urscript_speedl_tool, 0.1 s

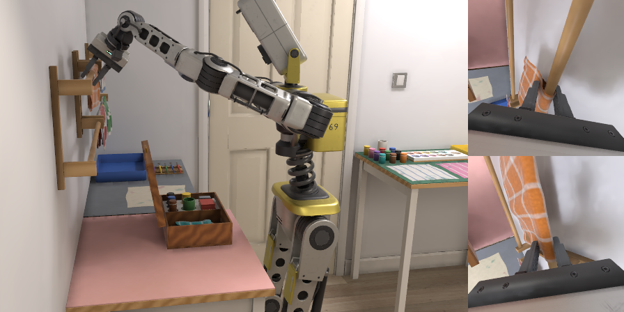R -463 167 1723, -59 79 -19, -77 -61 -16, 28. L -424 167 1530, -64 76 13, -77 -62 -17, 28. Base. Camera 716, 0 25 97, 100 -2 0

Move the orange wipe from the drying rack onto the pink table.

speedl(in_tool([0.000, 0.000, 0.000, 0.00, 0.00, 0.00]), a=5) # right
rq_move(191) # right
speedl(in_tool([-0.007, 0.000, -0.011, 0.00, 0.00, 0.00]), a=5) # left
rq_move(190) # left
set_base([0.000, 0.000, 0.00])
